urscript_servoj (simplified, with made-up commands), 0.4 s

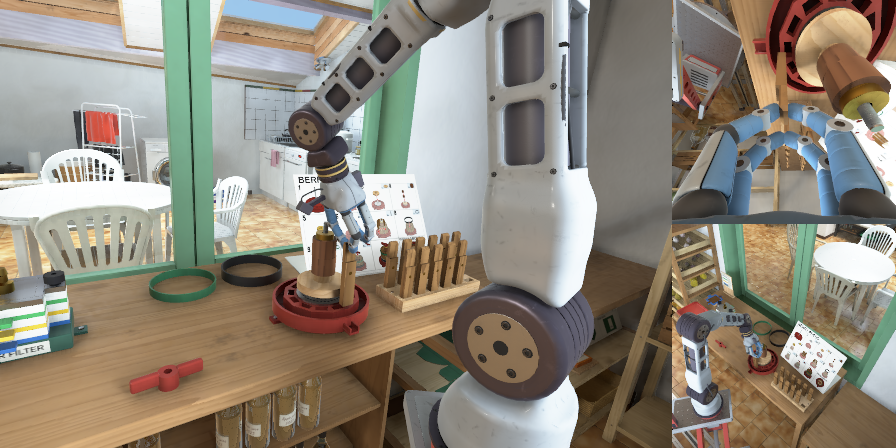R joints 43 4 125 -29 60 29, 468 -327 192, -36 -25 -90, 57 -82 0, 4, tips 19 -10 146, 18 10 146, -18 5 145, -18 -6 145. Torso joints 427. Camera 498 414 437, 2 -96 -28, -100 -4 7
servoj([0.7548, 0.0747, 2.1825, -0.5103, 1.0453, 0.5076])
rq_move(248)
set_thumb([0.019, -0.010, 0.146])
set_index([0.018, 0.010, 0.146])
set_middle([-0.018, 0.005, 0.145])
set_ring([-0.018, -0.006, 0.145])
set_torso([0.427])

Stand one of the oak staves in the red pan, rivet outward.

servoj([0.7311, 0.0852, 2.1685, -0.4951, 1.0537, 0.5199])
rq_move(255)
set_thumb([0.019, 0.002, 0.141])
set_index([0.018, -0.008, 0.138])
set_middle([-0.018, -0.009, 0.138])
set_ring([-0.018, 0.009, 0.138])
